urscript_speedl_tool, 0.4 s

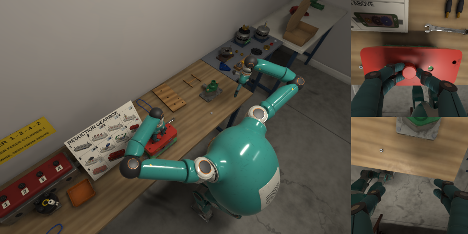R 449 992 950, -1 100 0, 56 1 83, 101, tips 0 -60 145, 12 58 146, -12 59 146. L -75 1058 620, 2 100 3, 74 -4 68, 20, tips 0 20 145, 12 -18 146, -12 -16 146. Base. Camera 1195, 2 81 59, 100 -2 0

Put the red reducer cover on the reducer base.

speedl(in_tool([0.000, 0.000, 0.000, 0.00, 0.00, 0.00]), a=5) # right
rq_move(50) # right
set_thumb([0.000, 0.000, 0.000]) # right
set_index([0.000, 0.000, 0.000]) # right
set_middle([0.000, 0.000, 0.000]) # right
speedl(in_tool([-0.001, 0.000, 0.035, 0.01, 0.03, 0.00]), a=5) # left
rq_move(245) # left
set_thumb([0.000, 0.000, 0.000]) # left
set_index([0.000, 0.000, 0.000]) # left
set_middle([0.000, 0.000, 0.000]) # left
set_base([0.000, 0.000, 0.000])
